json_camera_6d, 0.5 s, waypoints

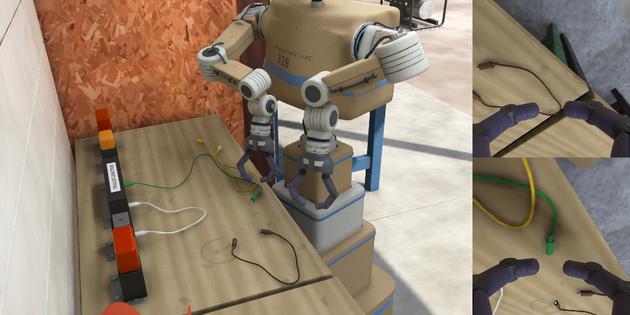R 61 75 1487, -7 98 16, 92 13 -37, 24, tips 0 -21 130, 0 20 130. L 188 128 1240, -8 97 22, 89 17 -43, 24, tips 0 21 130, 0 -20 131. Base. Camera 1631, -6 -88 -48
{"right": {"position": [0.061, 0.075, 1.487], "rotation": [0.382, -0.122, 0.916, 0.921, 0.130, -0.367], "gripper": 0.024, "thumb": [0.000, -0.021, 0.130], "index": [0.000, 0.020, 0.130]}, "left": {"position": [0.188, 0.128, 1.240], "rotation": [0.455, -0.159, 0.876, 0.887, 0.170, -0.430], "gripper": 0.024, "thumb": [0.000, 0.021, 0.130], "index": [0.000, -0.020, 0.131]}, "base": [0.000, 0.000, 0.000]}

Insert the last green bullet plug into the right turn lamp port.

{"right": {"position": [0.056, 0.131, 1.499], "rotation": [0.381, -0.121, 0.917, 0.921, 0.132, -0.366], "gripper": 0.024, "thumb": [0.000, -0.021, 0.130], "index": [0.000, 0.020, 0.130]}, "left": {"position": [0.189, 0.128, 1.240], "rotation": [0.455, -0.160, 0.876, 0.887, 0.170, -0.429], "gripper": 0.024, "thumb": [0.000, 0.021, 0.130], "index": [0.000, -0.021, 0.131]}, "base": [0.000, 0.000, 0.000]}
